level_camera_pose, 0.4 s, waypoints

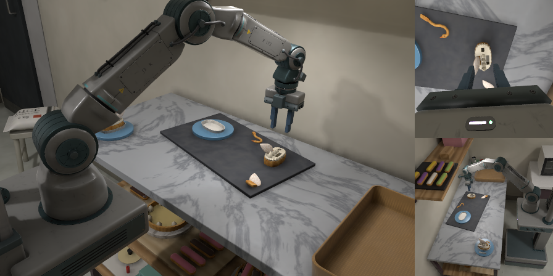R 243 492 1008, 0 100 0, 79 0 -61, 39. Base. Camera 1454, 1 47 88, 100 -2 0
R561623502500600500579500439039 B500500500

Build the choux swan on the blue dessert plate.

R560649502500600501578500437070
